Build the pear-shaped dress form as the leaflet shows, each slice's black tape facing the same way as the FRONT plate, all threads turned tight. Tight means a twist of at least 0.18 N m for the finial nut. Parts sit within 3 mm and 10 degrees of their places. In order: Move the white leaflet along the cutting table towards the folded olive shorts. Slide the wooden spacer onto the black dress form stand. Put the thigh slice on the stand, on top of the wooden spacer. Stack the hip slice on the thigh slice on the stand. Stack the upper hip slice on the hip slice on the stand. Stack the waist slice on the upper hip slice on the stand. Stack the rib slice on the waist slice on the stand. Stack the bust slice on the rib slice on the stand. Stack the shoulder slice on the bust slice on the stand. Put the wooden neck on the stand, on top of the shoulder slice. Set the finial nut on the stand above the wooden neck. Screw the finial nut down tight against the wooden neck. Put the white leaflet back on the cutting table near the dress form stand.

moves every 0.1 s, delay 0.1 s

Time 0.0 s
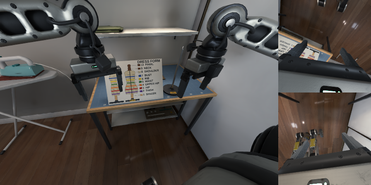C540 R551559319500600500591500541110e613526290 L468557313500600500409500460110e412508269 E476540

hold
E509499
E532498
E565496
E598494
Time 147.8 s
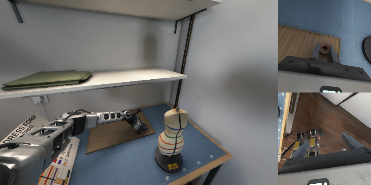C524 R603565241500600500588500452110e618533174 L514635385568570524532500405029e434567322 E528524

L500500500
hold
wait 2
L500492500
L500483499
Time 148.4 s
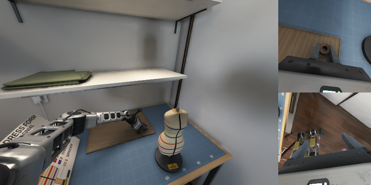C524 R603565241500600500588500452110e618533174 L514635385568570524532500405029e434567322 E528524

L499473499
L499467496
L499461488e481471502
L500458479e477467499
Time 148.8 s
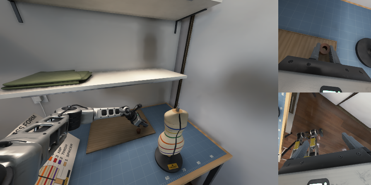C524 R603565241500600500588500452110e618533174 L514624385568570524533501405029e429561323 E528524

L500457472
L501458466
L501458464
L502457464500500499500
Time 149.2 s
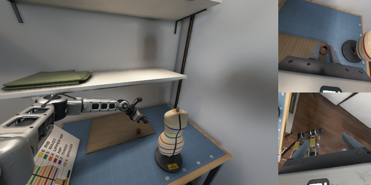C524 R603566241500600500588500452110e618533174 L514606373568569524533501406029e419548322 E528524

L504455468
L505453471
L507451476
L509450481
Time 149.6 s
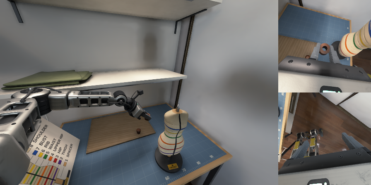C524 R603566241500600500588500452110e618533174 L515587359568569524533501406029e411540318 E528524

L511448485499500501500e505479502
L513447488
L514449490
L514453491
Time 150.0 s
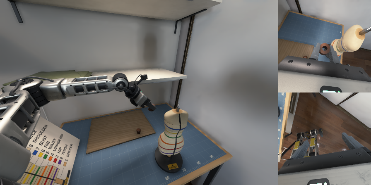C524 R603566241500600500588500452110e618533174 L519565352568570524533500406029e413532319 E528524

L512459491
L511465490
L508473492
L506480494
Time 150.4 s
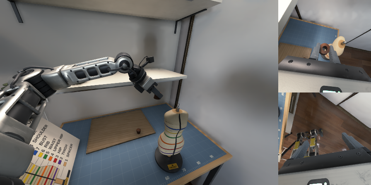C524 R603566241500600500588500452110e618533174 L524547348568570524533500406029e418525320 E528524

L503489497
hold
hold
hold
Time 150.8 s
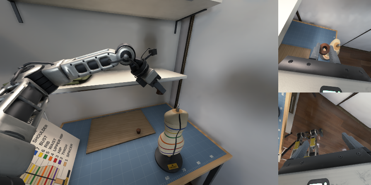C524 R603566241500600500588500452110e618533174 L526542346568570524533500406029e420523321 E528524

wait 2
L508500495
L516499489e512492503
L524499483e518490505
L527500480e523490506
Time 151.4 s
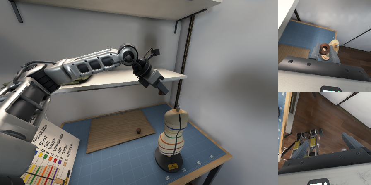C524 R603565241500600500588500452110e618533174 L529541344568570524533500406029e423521321 E528524

L527502480e523490505
L523504483
L517505488
L511506492
